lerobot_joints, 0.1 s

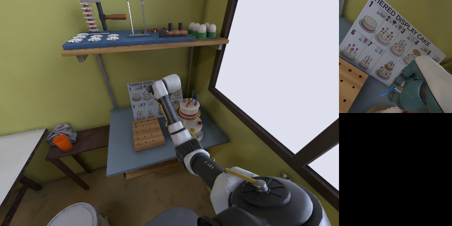R joints 42 13 86 3 -88 11, 617 -348 247, 7 -2 -100, 96 -27 7, 0, tips 15 37 124, 16 54 126, 6 43 68, -10 41 60, -22 41 55. Torso joints 436. Base. Head -32 40. Camera 65 -49 699, 65 -40 -65, -53 -85 0
{"j1.pos": 42.5, "j2.pos": 13.0, "j3.pos": 86.3, "j4.pos": 2.7, "j5.pos": -88.4, "j6.pos": 11.4, "grip.pos": 0, "thumb_x.pos": 14.9, "thumb_y.pos": 36.9, "thumb_z.pos": 124.4, "index_x.pos": 16.3, "index_y.pos": 54.1, "index_z.pos": 125.7, "middle_x.pos": 6.0, "middle_y.pos": 43.5, "middle_z.pos": 68.1, "ring_x.pos": -10.3, "ring_y.pos": 41.3, "ring_z.pos": 60.4, "little_x.pos": -21.6, "little_y.pos": 40.6, "little_z.pos": 54.8, "t1.pos": 436.3, "forward.pos": 0.0, "left.pos": 0.0, "turn_left.pos": 0.0, "pan.pos": -32.0, "tilt.pos": 40.1}

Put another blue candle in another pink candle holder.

{"j1.pos": 43.9, "j2.pos": 18.8, "j3.pos": 90.6, "j4.pos": 5.5, "j5.pos": -94.9, "j6.pos": 14.3, "grip.pos": 0, "thumb_x.pos": 15.9, "thumb_y.pos": 42.9, "thumb_z.pos": 122.7, "index_x.pos": 17.2, "index_y.pos": 48.5, "index_z.pos": 124.0, "middle_x.pos": 6.0, "middle_y.pos": 43.4, "middle_z.pos": 67.6, "ring_x.pos": -10.5, "ring_y.pos": 41.5, "ring_z.pos": 60.4, "little_x.pos": -21.2, "little_y.pos": 40.1, "little_z.pos": 55.1, "t1.pos": 436.3, "forward.pos": 0.0, "left.pos": 0.0, "turn_left.pos": 0.0, "pan.pos": -32.0, "tilt.pos": 40.1}
